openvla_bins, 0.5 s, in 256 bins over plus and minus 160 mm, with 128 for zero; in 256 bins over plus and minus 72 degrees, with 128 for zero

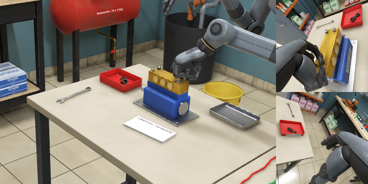R 179 -335 1959, -5 90 43, -100 -6 0, 96, tips 17 -13 122, 29 106 123, 6 107 125, -18 107 121. L 163 -42 1619, -4 90 44, 100 8 -6, 3, tips 17 -32 108, 25 -59 109, 6 -44 74, -13 -40 67. Base. Camera 787, 5 -90 -43

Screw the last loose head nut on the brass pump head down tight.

128 128 128 128 128 128 255 128 128 128 128 128 128 128 128 128 128 128 128 128 128 127 129 122 126 0 129 124 126 128 132 125 128 128 126 128 128 126 128 128 128
